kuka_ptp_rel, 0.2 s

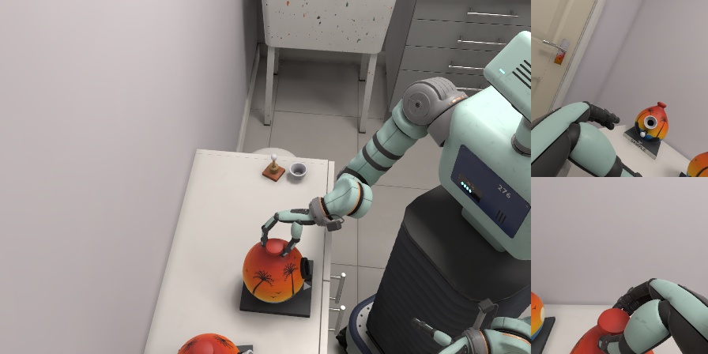R joints 29 14 -20 128 20 -125 134, 512 -173 189, 64 26 -72, 50 -86 13, 30, tips 13 18 104, 18 62 105, 4 59 105. L joints -19 11 -11 141 34 -38 70, 375 133 147, 50 -83 -26, -87 -48 -11, 81, tips 13 10 103, 18 -89 104, 3 -89 105. Torso joints 244. Base. Camera 827 334 1188, -31 -54 -78, -87 50 0

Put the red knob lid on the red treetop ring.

R: PTP_REL {A1 0.03, A2 0.15, A3 0.23, A4 -0.05, A5 0.13, A6 0.18, A7 -0.16}
R: GRIP(15.7)
